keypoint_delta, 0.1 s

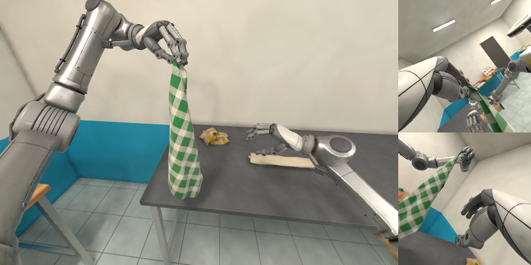R 200 333 478, -68 63 37, -56 -78 30, 50, tips 13 18 134, 25 84 135, 7 84 135, -11 84 132. L -56 51 457, 61 71 -37, -60 71 36, 0, tips 19 -52 132, 27 -61 137, 7 -56 135, -12 -52 131. Base. Head 6 30. Camera 1413, 0 50 86, 100 0 0

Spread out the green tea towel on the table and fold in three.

R490495528490499484489506471t500500500i500500500r500500500 L500500500t500493497i497512496m500504498 B500500500
